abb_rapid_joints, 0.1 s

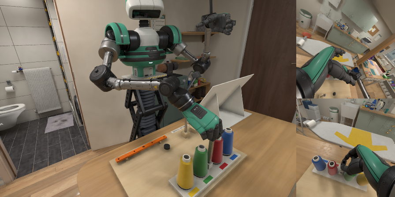R joints 47 34 -45 74 56 -50 34, 625 -151 171, 1 45 -89, 100 -3 -1, 5, tips 16 33 124, 17 60 126, 6 45 63, -10 43 56, -22 42 51. L joints 41 26 -17 127 49 -72 91, 468 25 531, 16 -94 -29, -98 -18 4, 96, tips 15 12 123, 21 -106 124, 4 -106 125, -13 -107 122, -28 -104 102. Torso joints 428. Base. Camera 842 -545 464, -78 51 -36, 56 83 -5
T_ROB_R: MoveAbsJ [46.7,33.5,-45.1,74.2,55.8,-50.3,34.0], vmax, fine, tool0;
T_ROB_R: g_MoveTo 4.6;
T_ROB_R: Set_thumb [16.4,32.7,124.3];
T_ROB_R: Set_index [17.0,60.1,125.5];
T_ROB_R: Set_middle [6.4,44.6,63.2];
T_ROB_R: Set_ring [-10.5,42.7,55.5];
T_ROB_R: Set_little [-22.0,42.0,50.8];
T_ROB_L: MoveAbsJ [41.1,25.8,-16.6,126.6,49.5,-72.5,90.8], vmax, fine, tool0;
T_ROB_L: g_MoveTo 96.0;
T_ROB_L: Set_thumb [15.1,12.0,123.1];
T_ROB_L: Set_index [21.1,-105.6,124.2];
T_ROB_L: Set_middle [4.0,-106.2,125.3];
T_ROB_L: Set_ring [-12.6,-106.9,121.5];
T_ROB_L: Set_little [-28.1,-104.4,102.2];
Set_torso [428.1];
Set_base [0.0,0.0,0.0];

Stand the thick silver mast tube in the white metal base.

T_ROB_R: MoveAbsJ [46.4,33.3,-45.2,73.8,55.8,-49.9,33.8], vmax, fine, tool0;
T_ROB_R: g_MoveTo 0.0;
T_ROB_R: Set_thumb [18.1,48.7,119.0];
T_ROB_R: Set_index [18.5,43.7,119.3];
T_ROB_R: Set_ring [-10.7,43.0,55.2];
T_ROB_R: Set_little [-21.6,41.9,50.9];
Set_base [0.2,-0.1,0.0];
